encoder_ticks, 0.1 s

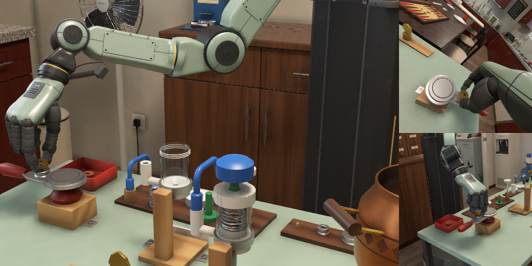R joints 24 32 73 22 -74 -37, 733 -188 118, 0 1 -100, 97 23 1, 8, tips 14 37 149, 27 76 151, 8 53 85, -14 50 75. Torso joints 650. Camera 1268 853 563, -65 -69 -33, -73 69 0
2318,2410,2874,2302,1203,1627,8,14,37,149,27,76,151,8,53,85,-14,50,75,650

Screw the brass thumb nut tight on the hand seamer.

2318,2409,2877,2301,1201,1629,0,24,51,145,23,62,147,8,53,84,-14,50,75,650
